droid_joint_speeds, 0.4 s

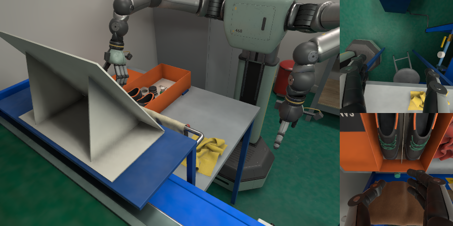R joints 111 40 -108 65 -72 5 22, 735 -369 216, 38 -3 -92, -7 100 -6, 49, tips 0 -34 145, 23 32 146, 0 32 147, -23 32 147. L joints 118 49 -128 104 -69 14 -37, 521 313 95, 0 -1 -100, 100 1 0, 126, tips 0 76 145, 23 -74 147, 0 -74 147, -23 -74 147. Torso joints 727. Base. Camera 1274 372 711, -62 -49 -61, -59 80 -5

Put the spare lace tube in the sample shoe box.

[-0.15, -0.20, -0.01, -0.42, 0.19, 0.04, -0.09, 0.63, 0.000, 0.000, 0.000, 0.000, 0.000, 0.000, 0.000, 0.000, 0.000, 0.000, -0.003, 0.000, 0.00, 0.00, 0.00, 0.01, 0.00, 0.00, 0.00, 0.00, 0.000, 0.000, 0.000, 0.000, 0.000, 0.000, 0.000, 0.000, 0.000, 0.000, 0.000, 0.000, 0.000, 0.000, 0.000, 0.000]
